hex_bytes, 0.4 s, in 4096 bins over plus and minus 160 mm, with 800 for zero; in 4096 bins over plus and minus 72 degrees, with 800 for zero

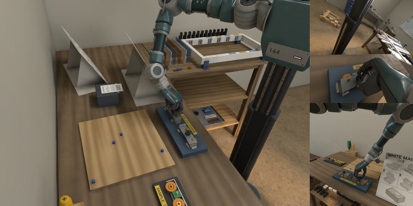R 120 692 866, 1 100 0, 90 -1 -43, 17, tips 15 31 123, 24 64 125, 6 63 124, -10 42 56, -22 41 52. Base. Camera 754, 3 60 80, 100 -4 0

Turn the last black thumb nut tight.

8027F57E67FA80783DF407E171A84981589182F80A85E8248048027FD7F67FE803800800800
